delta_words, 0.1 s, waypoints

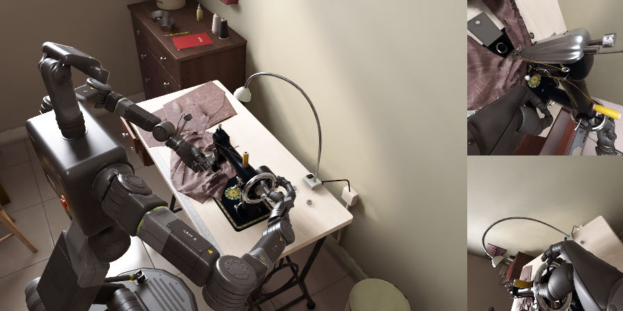R 122 949 912, -49 0 87, 84 26 48, 43, tips 15 18 124, 24 76 125, 6 76 125, -10 40 66, -21 39 60. L -93 1045 1083, 58 -2 -82, -47 -83 -31, 0, tips 14 -38 124, 16 -54 126, 7 -44 66, -10 -42 60, -21 -41 54. Base. Camera 1967, 0 67 74, 100 0 0

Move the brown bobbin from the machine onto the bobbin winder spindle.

R right 0 tipright 1 open 1t500500500i500500500m500499500r500500500l500500500 L right 45 up 27 near 24 tipnear 11 ccw 9 tipleft 3t501493498i501506498m500500500r500500500l501500499 B500500500
